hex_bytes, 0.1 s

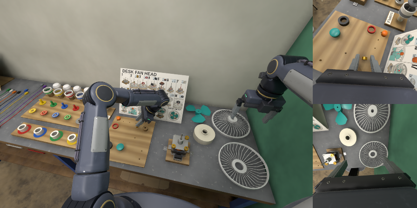R 371 428 347, 0 100 0, 98 0 -20, 110. L -110 653 494, -60 79 -8, -13 0 99, 32. Base. Camera 712, 0 71 70, 100 0 0

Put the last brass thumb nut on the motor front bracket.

8008008008008008000007C3804848800800800B58800800800
